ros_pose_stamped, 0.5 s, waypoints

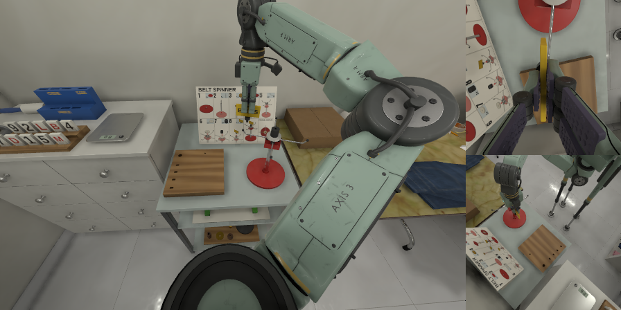R 728 -83 320, 0 0 -100, -97 24 0, 5. Base. Head -3 45. Camera 237 -4 586, 70 -4 -71, -5 -100 0
pose: {position: {x: 0.7278, y: -0.0826, z: 0.3198}, orientation: {x: -0.617, y: 0.787, z: 0.001, w: 0.002}}
gripper: {position: 0.0049}
base: {forward: 0.0000, left: 0.0000, turn_left: 0.000}
head: {pan: -0.050, tilt: 0.792}

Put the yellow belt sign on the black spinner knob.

pose: {position: {x: 0.6877, y: -0.1789, z: 0.3407}, orientation: {x: -0.590, y: 0.807, z: 0.006, w: -0.001}}
gripper: {position: 0.0002}
base: {forward: 0.0000, left: -0.0002, turn_left: 0.000}
head: {pan: -0.049, tilt: 0.792}
